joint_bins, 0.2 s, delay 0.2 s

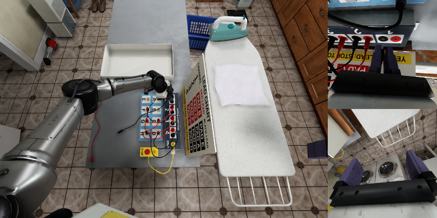R joints -13 116 11 131 108 -71 43, 355 -376 477, 0 0 -100, 0 -100 0, 94. L joints 57 23 -90 62 94 -47 -58, 572 92 90, 2 -46 -89, 100 4 0, 10. Torso joints 627. Head 17 69. Camera 213 16 850, 34 11 -93, 30 -96 0

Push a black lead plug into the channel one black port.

128 128 128 128 128 128 128 255 128 128 128 127 128 128 127 0 128 128 128
